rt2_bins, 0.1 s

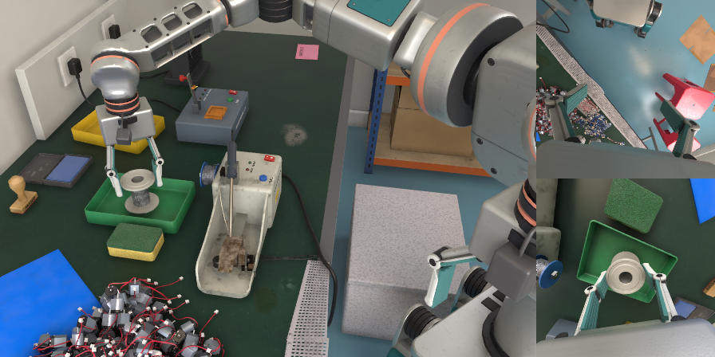R 588 -644 72, 0 0 -100, 98 -18 0, 71. L 480 92 273, 0 0 -100, 0 100 0, 144. Camera 843 213 723, -45 -66 -60, -82 57 0

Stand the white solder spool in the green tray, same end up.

0 128 128 127 128 128 128 147 128 128 128 128 128 128 0
